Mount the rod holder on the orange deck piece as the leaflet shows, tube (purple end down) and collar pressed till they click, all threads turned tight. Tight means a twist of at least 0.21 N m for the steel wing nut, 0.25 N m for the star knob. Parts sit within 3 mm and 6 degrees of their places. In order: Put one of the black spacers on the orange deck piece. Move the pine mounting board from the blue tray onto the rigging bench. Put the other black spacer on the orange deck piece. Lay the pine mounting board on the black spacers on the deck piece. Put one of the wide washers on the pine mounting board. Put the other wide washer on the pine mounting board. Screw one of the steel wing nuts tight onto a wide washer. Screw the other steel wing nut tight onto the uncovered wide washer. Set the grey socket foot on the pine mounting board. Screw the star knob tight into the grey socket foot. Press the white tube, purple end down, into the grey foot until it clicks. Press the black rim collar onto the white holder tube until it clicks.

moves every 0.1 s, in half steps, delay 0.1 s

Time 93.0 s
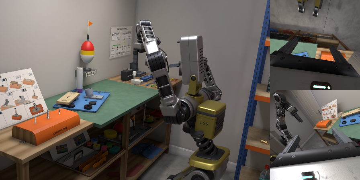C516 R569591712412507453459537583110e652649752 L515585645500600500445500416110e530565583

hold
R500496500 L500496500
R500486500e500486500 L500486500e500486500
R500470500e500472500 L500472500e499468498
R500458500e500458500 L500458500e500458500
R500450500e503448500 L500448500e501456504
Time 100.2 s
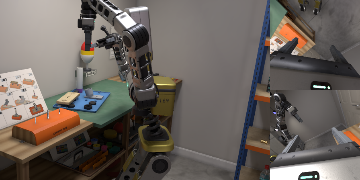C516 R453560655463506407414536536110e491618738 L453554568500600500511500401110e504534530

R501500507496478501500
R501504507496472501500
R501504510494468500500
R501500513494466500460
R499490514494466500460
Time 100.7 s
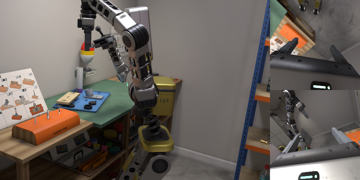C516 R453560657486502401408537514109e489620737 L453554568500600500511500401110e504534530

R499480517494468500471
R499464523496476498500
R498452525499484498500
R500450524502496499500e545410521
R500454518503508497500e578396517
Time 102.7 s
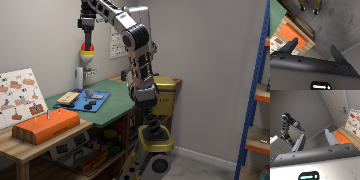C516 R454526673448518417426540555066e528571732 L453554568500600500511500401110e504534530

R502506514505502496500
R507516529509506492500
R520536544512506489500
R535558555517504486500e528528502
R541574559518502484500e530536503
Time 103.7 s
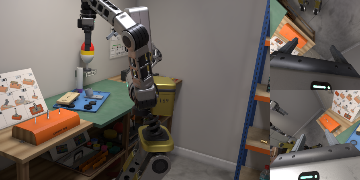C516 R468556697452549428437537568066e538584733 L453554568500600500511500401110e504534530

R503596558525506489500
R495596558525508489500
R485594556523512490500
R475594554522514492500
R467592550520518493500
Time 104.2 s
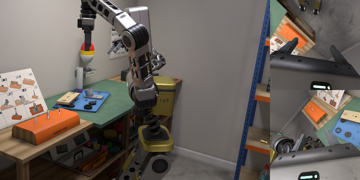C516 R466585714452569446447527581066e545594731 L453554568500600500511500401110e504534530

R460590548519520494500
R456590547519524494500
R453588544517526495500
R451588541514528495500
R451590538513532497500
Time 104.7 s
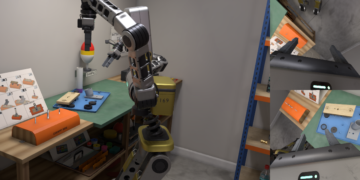C516 R453610727447579469468515593066e548595730 L453554568500600500511500401110e504534530

R451590535513534497500
R454590532510534496500
R457590530509534498500e481488509
R463590530509536498500
R467592526509536498500
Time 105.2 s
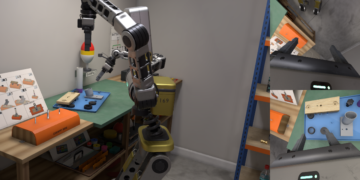C516 R443633735444583492496507600066e545592731 L453554568500600500511500401110e504534530

R473592524506536498500
R479588521504534499500e462492517
R485580519504530499500e461504519
R489564512504524499500
R494546508504516499500
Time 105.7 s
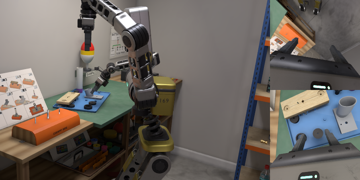C516 R437657741447584513526501597066e536589735 L453554568500600500511500401110e504534530

R498524504502508499500
hold
hold
hold
hold
R497522503500502500500
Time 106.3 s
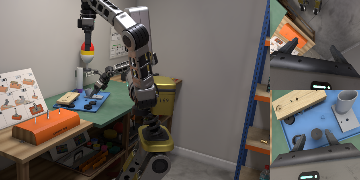C516 R436662742448584517531500595066e532590737 L453554568500600500511500401110e504534530

R493544504
R488552505
R491550505
R494540502
R497528500
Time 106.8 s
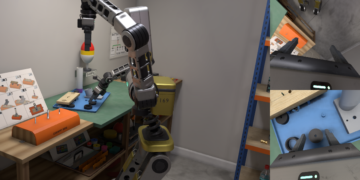C516 R434674743449584517531500595066e525593739 L453554568500600500511500401110e504534530

R498514501
hold
hold
R500500500500500500460
R500500500500500500460
R500500500500500500460
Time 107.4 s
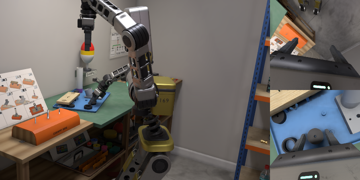C516 R434676743449584517531500595054e524593739 L453554568500600500511500401110e504534530

R500500500500500500490
R500500500500500500490
R500500500500500500490
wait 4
R500478500
R497460497
R488460486502496499500
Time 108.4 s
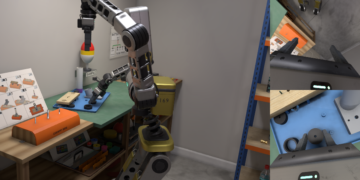C516 R434672743448584517532500595053e526592739 L453554568500600500511500401110e504534530

R475466474502492499500
R458468452500488500500
R448466431498486501500
R447464421500488500500
R449466414500488500500
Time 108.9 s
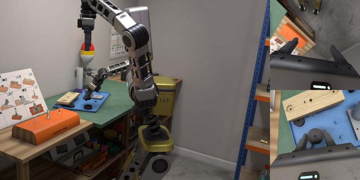C516 R423662728447584512521500598053e518594741 L453554568500600500511500401110e504534530

R452468412498488501500
R456468411498488501500
R459468408500488500500
R461470407500490500500
R462472405500490500500
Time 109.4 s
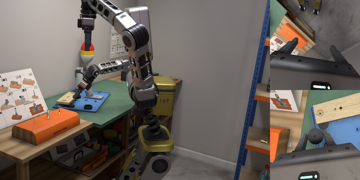C516 R412654706446584506511500599053e503599742 L453554568500600500511500401110e504534530

R465472406501490502500
R468472403501490502500
R470474402498490501500e407510467
R471474403498492501500e410504461
R472474405500492500500e412504455
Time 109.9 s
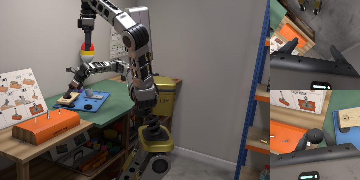C516 R402646679445584501502500600053e479605736 L453554568500600500511500401110e504534530

R475478402499490498500e414510445
R475478399500490500500e418502439
R478480399500490500500
R478480399500490500500
R480482398498492501500
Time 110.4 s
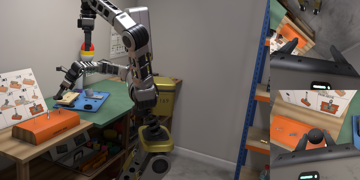C516 R395640649446584496492500600053e452606716 L453554568500600500511500401110e504534530

R484486397498492501500
R487490397500490500500
R488494396500488500500
R491502396498488501500
R495512400498488501500
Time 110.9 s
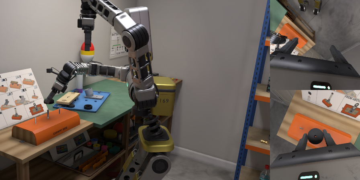C516 R391637622447584492484500599053e440605698 L453554568500600500511500401110e504534530

R498528416500486500500
R500538439500486500500
R497540466498488501500
R491538487498488501500
R492522497
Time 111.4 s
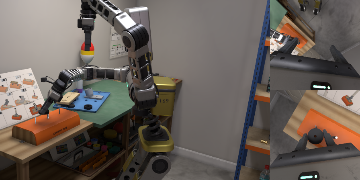C516 R390646605448584485472500596053e435609683 L453554568500600500511500401110e504534530

hold
R500500500
hold
hold
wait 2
R480498499502500499500
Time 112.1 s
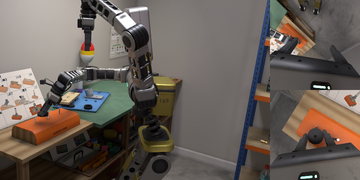C516 R389648605448584484471500596053e435610683 L453554568500600500511500401110e504534530

R460498497
R458498494
R466500495
R479506497
R492512499e500498500
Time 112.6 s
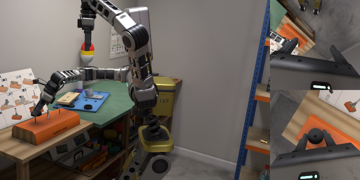C516 R380648604449584484471500596053e434610680 L453554568500600500511500401110e504534530

R497510500
hold
hold
R502502499
R502506499
R500510500
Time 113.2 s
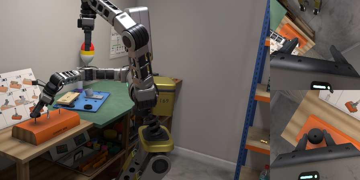C516 R380650604448584484471500596053e434610680 L453554568500600500511500401110e504534530

R500510500
R501510502
R501512502
R500512500
R500510500
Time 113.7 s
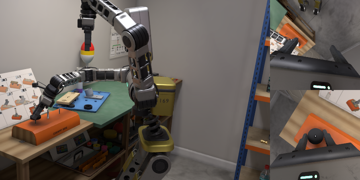C516 R380653604448584484471500596053e435611680 L453554568500600500511500401110e504534530

R500510500
R500512500
R500512500
R500510500
R500510500
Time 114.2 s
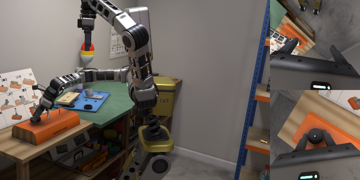C516 R380656604448584484471500596053e435613680 L453554568500600500511500401110e504534530

R500512500
R500512500
R500510500
R500510500
R500510500
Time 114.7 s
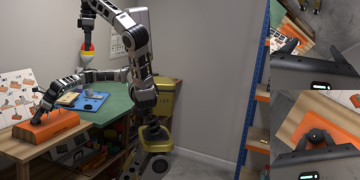C516 R380659604448584484470500596053e435614680 L453554568500600500511500401110e504534530

R500510500
hold
hold
hold
R500500500500500500500
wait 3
R500500500500500500513
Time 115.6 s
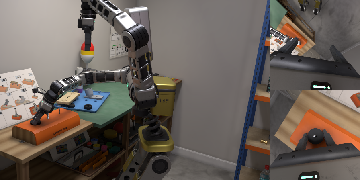C516 R380660604448584484470500596053e435615680 L453554568500600500511500401110e504534530

hold
hold
hold
R500492500
R500472500
R502452506502496499538
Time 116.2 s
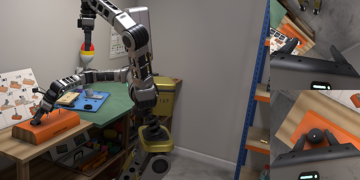C516 R380659604448584484470500596066e435615680 L453554568500600500511500401110e504534530

R505444514505490496500
R509444532506484495500
R510444557508476493500
R513450579511472491500
R511460591511470491500
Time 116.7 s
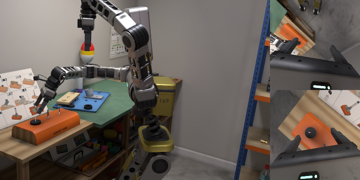C516 R382642616456588481454496589104e437606691 L453554568500600500511500401110e504534530

R508470597511470491500
R508480600511472491500
R506488601512472492500
R503498604512472492500
R500504603511472491500
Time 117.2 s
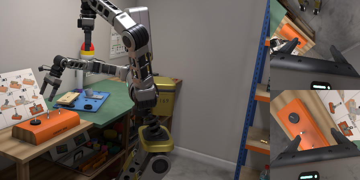C516 R384637644468593480431492572104e446603709 L453554568500600500511500401110e504534530

R500508603511474491500
R500512603512476492500
R502516602512476492500
R502518602509478492500
R502520602509480492500
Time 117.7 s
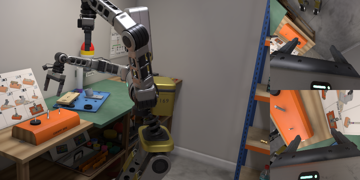C516 R385640670479596482416492554104e453604718 L453554568500600500511500401110e504534530

R502522602510480494500
R503524601510480494500
R506524601510482494500
R507522603510482494500
R510522603510484494500
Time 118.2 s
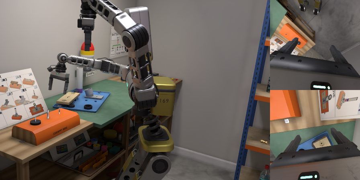C516 R386646698488599488408494538104e460604725 L453554568500600500511500401110e504534530

R512522601508484493500
R513520603508484493500
R516518603510486494500
R518516599510486494500
R518514590509486495500
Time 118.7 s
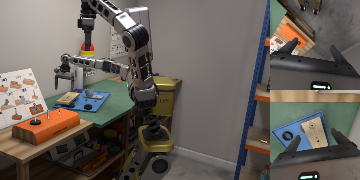C516 R390652727496600495403498523104e464605727 L453554568500600500511500401110e504534530

R518512578507488496500
R515508556507490496500
R509504535505492496500
R503502513503494497500
hold
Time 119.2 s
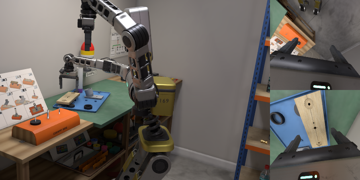C516 R394654743501600500401501513104e464605728 L453554568500600500511500401110e504534530

R500500500
hold
hold
R499526498498502501500
R499550498e504510502
R500562500
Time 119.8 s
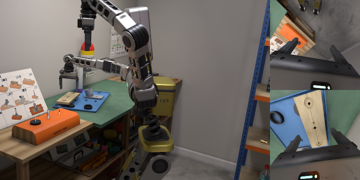C516 R394658742500600500401501513104e464606728 L453554568500600500511500401110e504534530

R498560501
R499550498
R499534498
R500516500
hold
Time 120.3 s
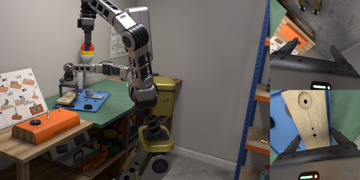C516 R394671743500600500401501513104e464609727 L453554568500600500511500401110e504534530

hold
R500500500501500502460
R500500500501500502460
R500500500500500500460
R500500500500500500490
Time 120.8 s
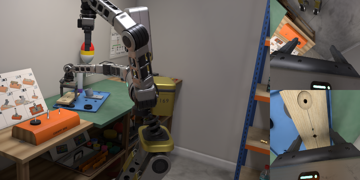C516 R394671743500600500401500513088e464610727 L453554568500600500511500401110e504534530

R500500500500500500490
R500500500500500500490
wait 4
R500474500
R503450497
R516444488497500500500
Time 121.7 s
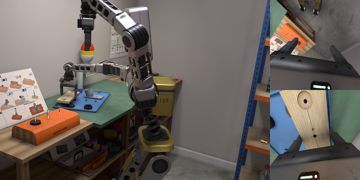C516 R394666742500600500401500513089e465608728 L453554568500600500511500401110e504534530

R531454478497498500500
R557468471497498500500
R582478466497498500500
R597488471497498500500
R603498478
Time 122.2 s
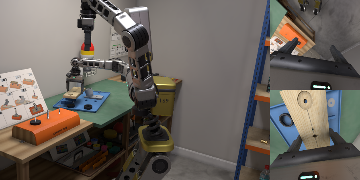C516 R409658735499600499401499511089e478605736 L453554568500600500511500401110e504534530

R606506484
R606508490499502498500
R605512496499504498500
R605518498499506498500e599480501
R603520500500506500500e600482492
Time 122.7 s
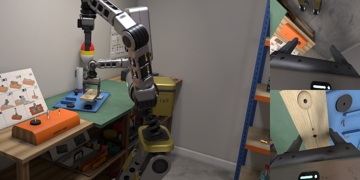C516 R437660732499600498401500513089e506599742 L453554568500600500511500401110e504534530

R600522502500504500500e599482485
R602526504500506497500e593480479
R599530507502506499500e585478473
R592532507502506499500e580478470
R582532505502506499500e564482470
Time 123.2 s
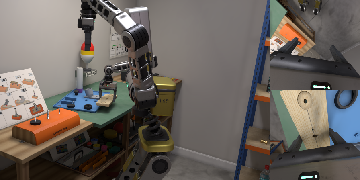C516 R468669733500600500402500519089e537593735 L453554568500600500511500401110e504534531

R562530504502506499500e548488476
R541526504
R520514501500502500500
hold
hold
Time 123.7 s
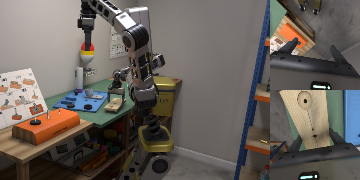C516 R478674734500600500403500522089e544591731 L453554568500600500511500401110e504534530

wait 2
R500502503
R500506503
R501510502
R501510502
R498510501
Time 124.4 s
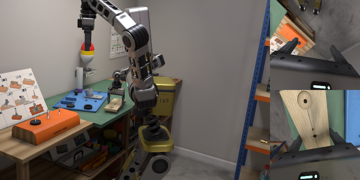C516 R478676734500600500403500522089e543591732 L453554568500600500511500401110e504534530

R498510501
R501510502
R501510502
R498510501
R500508500
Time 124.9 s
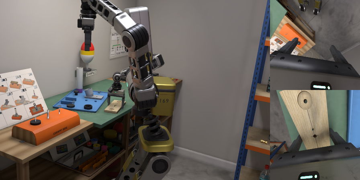C516 R478679735500600500403500522089e542591732 L453554568500600500511500401110e504534530

R500500500
hold
hold
hold
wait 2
R500500500500500500515
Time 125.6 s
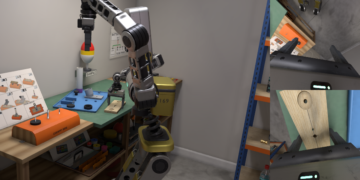C516 R478679735500600500403500522089e542591732 L453554568500600500511500401110e504534530

hold
hold
hold
R500490500
R500468500
R496456498500502500500
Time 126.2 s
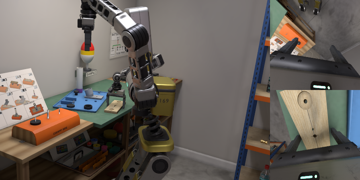C516 R478677735500600500403500522104e543590732 L453554568500600500511500401110e504534530

R490460498498506501500
R475466493498514504462
R448468487499524508500e486514512
R430470481498528513500
R426474482496532511500
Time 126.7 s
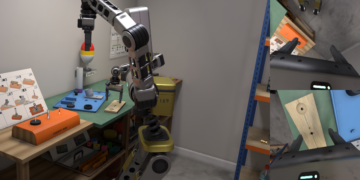C516 R469667733495600500407495535065e540592733 L453554568500600500511500401110e504534530

R429478485496534511500
R434484489498532513500
R440488489498532513500
R445492489495534512500e468516512
R448494492495534512500
